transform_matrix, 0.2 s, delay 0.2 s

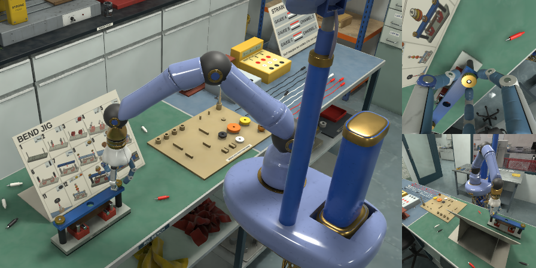R 445 371 125, 1 3 -100, -100 -8 -1, 38, tips 0 -27 147, 23 13 147, -23 14 146. Base. Camera -542 1180 1218, 51 -63 -58, -75 -66 5
matrix: 0.078 -0.997 0.010 0.445 -0.997 -0.078 0.025 0.371 -0.025 -0.012 -1.000 0.125; gripper: 0.038; thumb: 0.000 -0.027 0.147; index: 0.023 0.013 0.147; middle: -0.023 0.014 0.146
base: 0.000 0.000 0.000

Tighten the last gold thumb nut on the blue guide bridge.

matrix: 0.080 -0.997 0.010 0.445 -0.997 -0.080 0.025 0.371 -0.024 -0.012 -1.000 0.125; gripper: 0.021; thumb: 0.000 -0.019 0.146; index: 0.014 0.008 0.145; middle: -0.015 0.009 0.146
